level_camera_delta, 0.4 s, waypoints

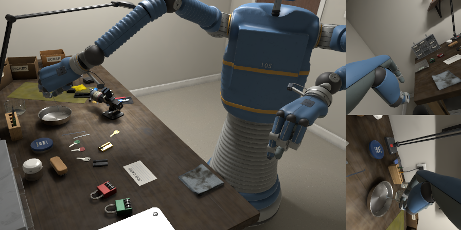R -516 626 1260, -41 70 58, -82 0 -58, 0, tips 27 64 198, 30 88 200, 11 71 110, -18 66 98. L 372 579 814, -30 90 -32, 62 44 65, 25, tips 27 -39 198, 27 -111 200, 11 -70 120, -18 -65 107. Camera 763, 3 49 87, 100 -6 0

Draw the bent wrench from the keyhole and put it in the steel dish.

R499533500500500500501t500503500i500498499m500500500r500500500 L501500500500500500501t500500500i500500500m500500500r500500500
